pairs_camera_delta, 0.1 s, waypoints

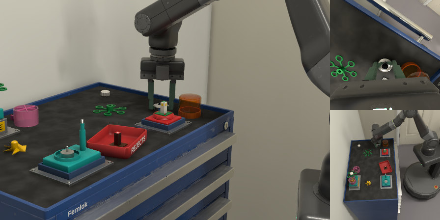R -10 -14 1443, -3 95 30, 100 3 3, 41. Base. Camera 445, 3 -95 -31

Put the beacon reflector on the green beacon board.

position x=+1 y=-26 z=-8 rotation rx=+0.2 ry=+0.4 rz=+0.2 grip=-5 | base forward=+0 left=+0 turn_left=+0.0
